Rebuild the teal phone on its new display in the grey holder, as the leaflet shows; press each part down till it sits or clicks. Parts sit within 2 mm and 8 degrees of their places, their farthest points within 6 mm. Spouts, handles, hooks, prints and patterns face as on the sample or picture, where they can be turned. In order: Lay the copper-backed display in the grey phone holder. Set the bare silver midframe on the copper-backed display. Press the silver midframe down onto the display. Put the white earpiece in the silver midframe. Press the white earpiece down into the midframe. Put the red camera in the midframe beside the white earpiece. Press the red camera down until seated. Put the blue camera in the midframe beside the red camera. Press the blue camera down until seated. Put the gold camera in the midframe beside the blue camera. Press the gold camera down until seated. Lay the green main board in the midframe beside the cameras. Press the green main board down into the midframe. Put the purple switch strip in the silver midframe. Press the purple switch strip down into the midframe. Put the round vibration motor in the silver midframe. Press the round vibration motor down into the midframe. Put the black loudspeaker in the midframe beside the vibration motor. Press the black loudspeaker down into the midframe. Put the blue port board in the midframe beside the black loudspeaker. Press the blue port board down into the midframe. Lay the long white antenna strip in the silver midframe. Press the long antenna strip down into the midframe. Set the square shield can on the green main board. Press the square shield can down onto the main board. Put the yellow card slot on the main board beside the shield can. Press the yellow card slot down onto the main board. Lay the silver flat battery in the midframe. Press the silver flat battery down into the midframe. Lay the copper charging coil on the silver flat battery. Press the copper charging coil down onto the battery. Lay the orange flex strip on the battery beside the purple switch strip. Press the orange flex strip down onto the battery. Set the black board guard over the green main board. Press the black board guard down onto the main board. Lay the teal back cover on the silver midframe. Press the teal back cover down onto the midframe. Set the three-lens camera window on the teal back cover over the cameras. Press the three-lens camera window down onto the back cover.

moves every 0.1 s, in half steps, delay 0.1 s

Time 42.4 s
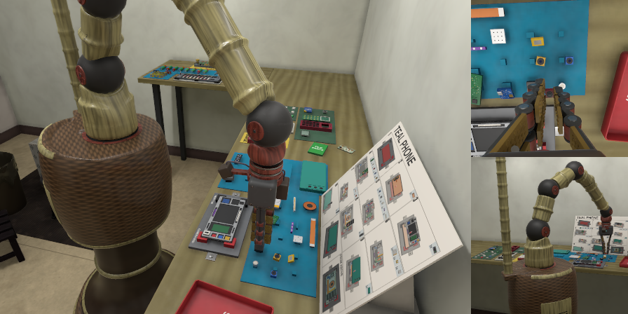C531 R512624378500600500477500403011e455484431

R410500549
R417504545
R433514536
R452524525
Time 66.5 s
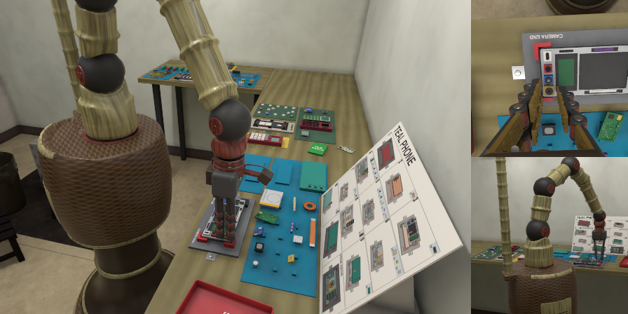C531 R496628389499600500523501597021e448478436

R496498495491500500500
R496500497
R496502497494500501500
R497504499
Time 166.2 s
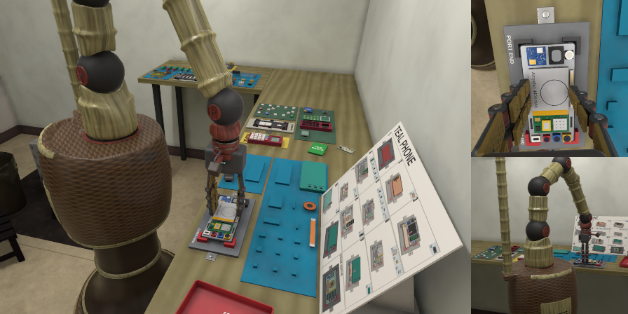C531 R495630411501600500597499476055e446475447

R498498501500500500506
R498496501
hold
hold
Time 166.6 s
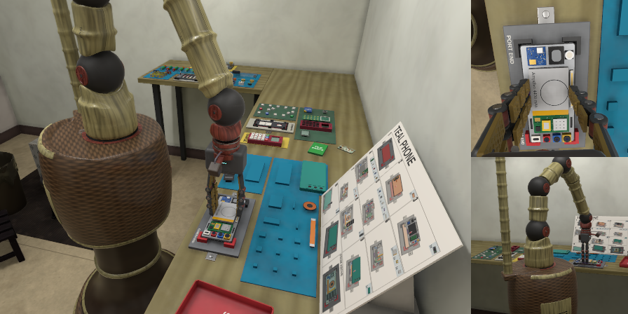C531 R495630411500600500597500476056e446475447

hold
hold
R496488500
R496482502
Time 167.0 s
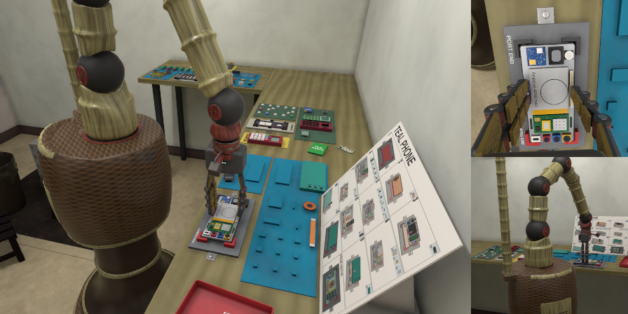C531 R495630411500600500597500476061e446475447

R498484501
R498492501
hold
hold
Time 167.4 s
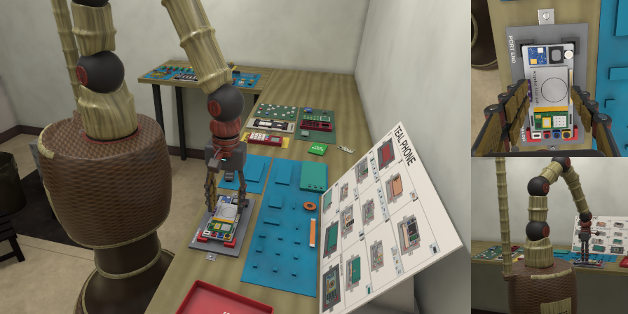C531 R495628411501600500597499476061e445474448

hold
R496496502500500500460
R496496502500500500460
R498498501500500500460
R498498501
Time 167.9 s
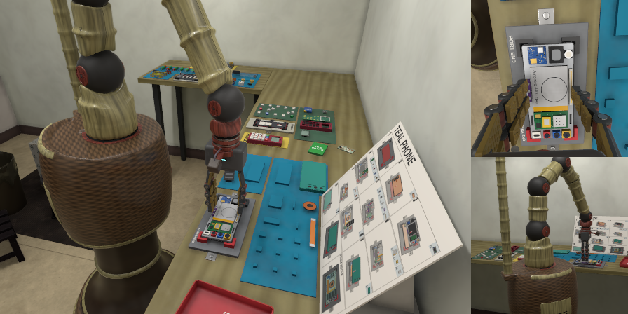C531 R495628411500600500597500476061e444474448

R498498501500500500460
R496496502499500498460
R496496502499500498460
hold
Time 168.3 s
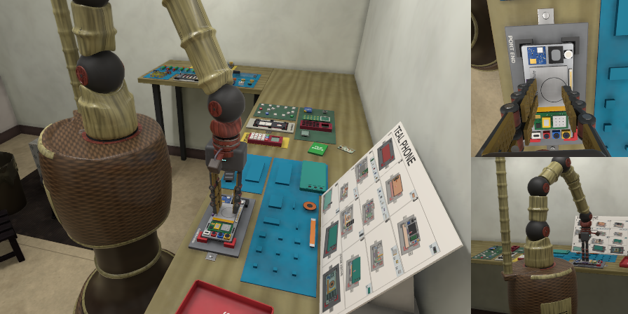C531 R495628411500600500597499476031e445474448

hold
hold
hold
hold
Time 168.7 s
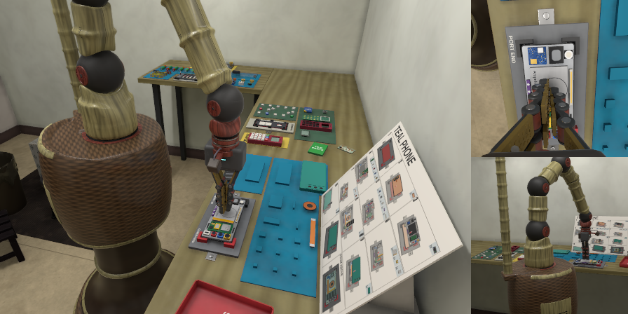C531 R495628412501600499597499476000e444474448

R498500501
R498506501501500502500
R498512501
R498510501
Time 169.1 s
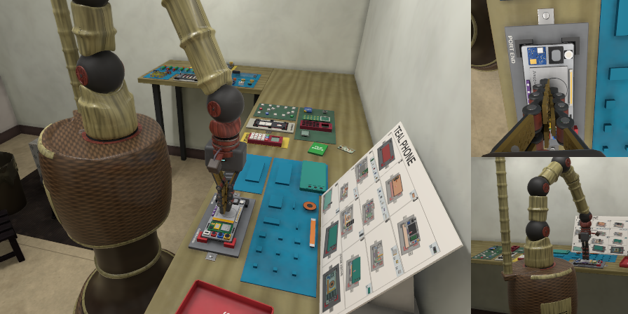C531 R495629412500600500597499476000e445474448

R496514502
R493524503
R489534505
R487544506
